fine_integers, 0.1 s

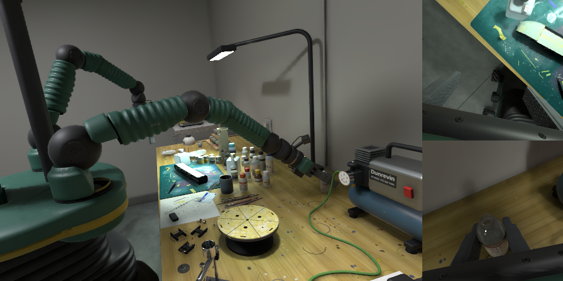R 759 -502 798, 55 -56 -62, -71 -70 0, 37. L 480 288 951, 0 0 -100, 0 -100 0, 110. Base. Camera -64 -811 1162, 65 73 -21, 72 -68 -11
75898,-50180,79835,23603,-9795,11439,3653,47965,28790,95071,31415,1,-28,11000,0,0,0

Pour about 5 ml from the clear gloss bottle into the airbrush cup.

75895,-50203,79825,23589,-9789,11455,3421,47974,28776,95072,31412,0,-22,11000,0,0,0
